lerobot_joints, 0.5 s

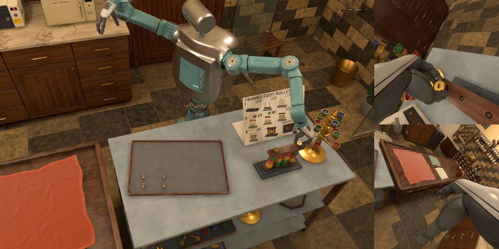R joints 122 58 -54 93 84 -115 31, 445 -363 1315, 0 0 -100, 100 0 0, 96, tips 15 -12 123, 21 106 124, 4 106 125. L joints 64 121 -78 87 78 -74 95, 140 765 995, 8 -11 -99, 52 -84 14, 22, tips 16 -27 124, 24 -64 125, 7 -64 125. Torso joints 292. Base. Camera 1384 906 2281, -54 -39 -75, -64 76 7
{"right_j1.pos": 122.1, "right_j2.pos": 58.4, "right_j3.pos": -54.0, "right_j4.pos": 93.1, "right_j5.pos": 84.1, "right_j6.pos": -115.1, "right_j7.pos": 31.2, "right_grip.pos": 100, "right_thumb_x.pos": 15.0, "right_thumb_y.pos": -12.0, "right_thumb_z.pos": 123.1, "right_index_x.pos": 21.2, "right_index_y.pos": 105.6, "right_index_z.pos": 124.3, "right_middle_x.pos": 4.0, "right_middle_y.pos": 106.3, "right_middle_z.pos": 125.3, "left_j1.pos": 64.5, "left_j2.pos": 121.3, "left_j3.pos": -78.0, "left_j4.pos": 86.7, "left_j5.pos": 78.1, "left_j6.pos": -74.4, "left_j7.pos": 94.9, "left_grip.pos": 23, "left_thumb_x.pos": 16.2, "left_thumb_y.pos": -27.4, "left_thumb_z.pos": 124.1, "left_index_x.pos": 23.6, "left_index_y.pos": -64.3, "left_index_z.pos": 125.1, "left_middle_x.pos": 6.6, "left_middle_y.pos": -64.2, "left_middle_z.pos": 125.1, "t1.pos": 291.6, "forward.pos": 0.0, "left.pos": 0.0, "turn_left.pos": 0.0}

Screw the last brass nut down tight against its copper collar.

{"right_j1.pos": 122.3, "right_j2.pos": 58.2, "right_j3.pos": -54.0, "right_j4.pos": 92.9, "right_j5.pos": 84.1, "right_j6.pos": -115.3, "right_j7.pos": 31.2, "right_grip.pos": 100, "right_thumb_x.pos": 15.0, "right_thumb_y.pos": -12.0, "right_thumb_z.pos": 123.1, "right_index_x.pos": 21.2, "right_index_y.pos": 105.6, "right_index_z.pos": 124.3, "right_middle_x.pos": 4.0, "right_middle_y.pos": 106.3, "right_middle_z.pos": 125.3, "left_j1.pos": 79.0, "left_j2.pos": 128.9, "left_j3.pos": -86.5, "left_j4.pos": 85.6, "left_j5.pos": 92.1, "left_j6.pos": -52.2, "left_j7.pos": 22.3, "left_grip.pos": 7, "left_thumb_x.pos": 15.1, "left_thumb_y.pos": -37.5, "left_thumb_z.pos": 122.1, "left_index_x.pos": 22.7, "left_index_y.pos": -58.5, "left_index_z.pos": 123.4, "left_middle_x.pos": 6.5, "left_middle_y.pos": -59.3, "left_middle_z.pos": 123.2, "t1.pos": 290.5, "forward.pos": 0.0, "left.pos": 0.0, "turn_left.pos": 0.0}
